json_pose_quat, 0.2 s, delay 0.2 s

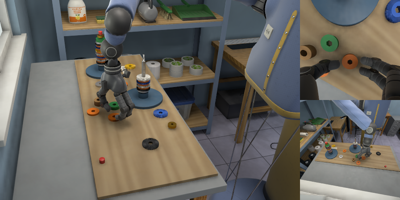R 739 4 34, 0 1 -100, -65 76 0, 51, tips 0 -37 161, 15 36 162, -15 36 162. Base. Camera 732 974 668, -11 -85 -51, -99 12 2
{"arm": {"position": [0.739, 0.004, 0.034], "rotation": [0.002, -0.349, 0.937, 0.002], "gripper": 0.051, "thumb": [0.000, -0.037, 0.161], "index": [0.015, 0.036, 0.162], "middle": [-0.015, 0.036, 0.162]}, "base": [0.000, 0.000, 0.000]}

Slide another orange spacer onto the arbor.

{"arm": {"position": [0.739, 0.004, 0.017], "gripper": 0.039, "thumb": [0.000, -0.033, 0.158], "index": [0.015, 0.028, 0.160], "middle": [-0.015, 0.028, 0.160]}, "base": [0.000, 0.000, -0.001]}
